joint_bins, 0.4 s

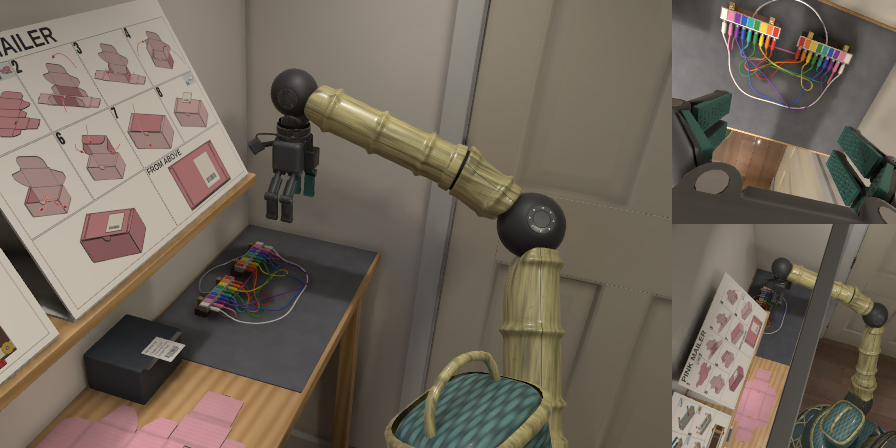R joints 154 32 50 73 -42 -107 1, 699 -273 198, 0 1 -100, 47 -88 -1, 112. Torso joints 98. Base. Camera -118 454 763, 60 -64 -48, -70 -71 6

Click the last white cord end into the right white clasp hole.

done
